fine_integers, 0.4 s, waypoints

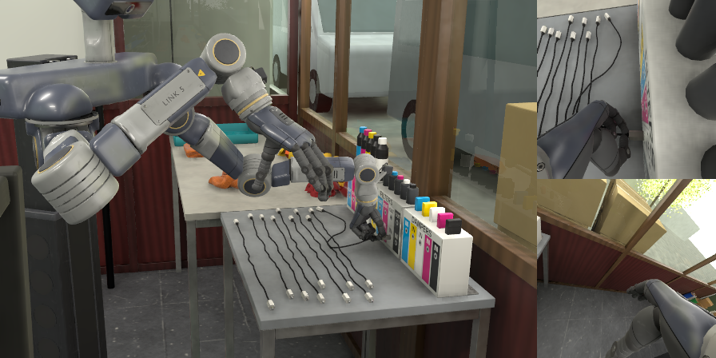R 519 -213 396, 0 0 -100, 100 0 0, 96, tips 15 -12 123, 21 106 124, 4 106 125, -13 107 122, -28 104 102. L 574 518 31, 56 -5 -82, 70 -50 51, 0, tips 12 -41 106, 19 -54 108, 7 -46 63, -10 -43 56, -22 -42 51. Base. Camera 795 -1157 692, -30 91 -28, 95 32 0
51868,-21259,39580,-22210,-22207,24,9600,1493,-1202,12307,2112,10563,12425,394,10632,12533,-1255,10667,12163,-2814,10435,10223,57391,51790,3142,23573,13415,6881,0,1240,-4099,10558,1884,-5392,10773,653,-4550,6252,-1047,-4259,5569,-2214,-4167,5055,0,0,0

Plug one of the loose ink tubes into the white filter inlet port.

52016,-21255,39506,-22217,-22205,32,9600,1492,-1200,12307,2112,10562,12425,393,10631,12533,-1256,10666,12164,-2815,10434,10224,58337,52078,3795,23585,13200,7190,50,2106,-6410,8691,2507,-2816,8767,652,-4559,6255,-1069,-4282,5553,-2177,-4165,5044,6,0,-2
